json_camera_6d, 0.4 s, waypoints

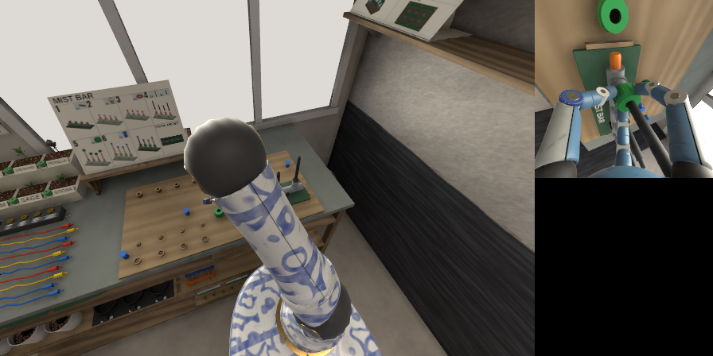R -109 75 811, 6 26 96, 15 -96 25, 33, tips 0 -20 143, 23 13 146, -25 12 146. Base. Camera 1515, 0 -66 -75
{"arm": {"position": [-0.109, 0.075, 0.811], "rotation": [-0.987, -0.125, 0.099, 0.147, -0.958, 0.248], "gripper": 0.033, "thumb": [0.000, -0.020, 0.143], "index": [0.023, 0.013, 0.146], "middle": [-0.025, 0.012, 0.146]}, "base": [0.000, 0.000, 0.000]}

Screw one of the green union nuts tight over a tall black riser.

{"arm": {"position": [-0.114, 0.072, 0.813], "rotation": [-0.694, -0.547, 0.469, 0.648, -0.758, 0.074], "gripper": 0.018, "thumb": [0.000, -0.017, 0.142], "index": [0.008, 0.005, 0.139], "middle": [-0.008, 0.005, 0.139]}, "base": [0.000, 0.000, 0.000]}
